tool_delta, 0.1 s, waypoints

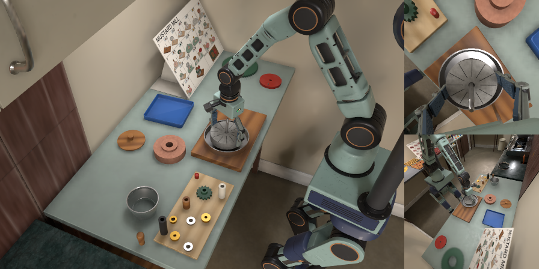R 92 1008 986, 0 100 0, -68 0 73, 118. Base. Camera 1070, 0 72 70, 100 0 0

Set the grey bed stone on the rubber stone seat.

R500499502500499500490 B500499500
